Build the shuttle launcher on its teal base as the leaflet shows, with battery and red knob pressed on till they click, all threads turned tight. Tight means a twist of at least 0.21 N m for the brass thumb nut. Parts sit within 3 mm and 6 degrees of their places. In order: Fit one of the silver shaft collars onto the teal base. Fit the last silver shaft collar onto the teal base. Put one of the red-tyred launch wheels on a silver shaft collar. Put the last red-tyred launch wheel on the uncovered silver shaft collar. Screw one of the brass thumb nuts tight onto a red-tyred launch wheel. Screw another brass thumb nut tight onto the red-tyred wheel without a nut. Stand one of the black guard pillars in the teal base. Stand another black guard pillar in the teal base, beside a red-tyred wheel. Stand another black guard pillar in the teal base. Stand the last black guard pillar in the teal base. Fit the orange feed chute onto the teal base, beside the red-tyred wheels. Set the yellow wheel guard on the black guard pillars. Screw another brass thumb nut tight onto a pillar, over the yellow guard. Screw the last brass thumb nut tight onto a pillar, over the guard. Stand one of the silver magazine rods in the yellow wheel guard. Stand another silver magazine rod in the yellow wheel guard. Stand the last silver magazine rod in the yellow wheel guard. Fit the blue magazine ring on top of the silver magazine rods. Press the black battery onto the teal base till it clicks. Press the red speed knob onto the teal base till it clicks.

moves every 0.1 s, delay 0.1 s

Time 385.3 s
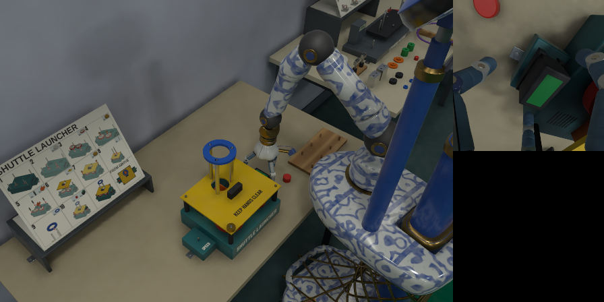C545 R536801527496600495434494425114t500446647i562536647m440535647e564663514

Ri496497500m504498500
R500499500i496497500m504498500
R500498500i496497500m504498500
R500496500i496498500m504497500
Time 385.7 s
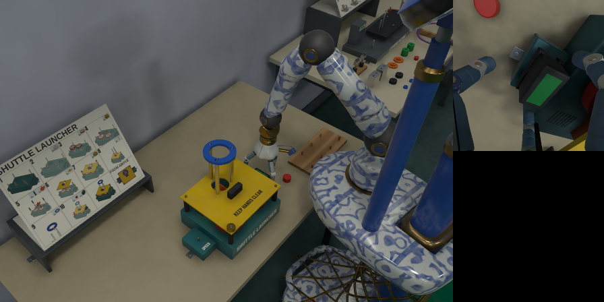C545 R536800527496600495434494425108t500446647i558533647m444533647e564662514

R501493500i496498500m504497500
R501490500i496498500m504497500
R500489500i496498500m504498500
R500491500i496497500m504498500
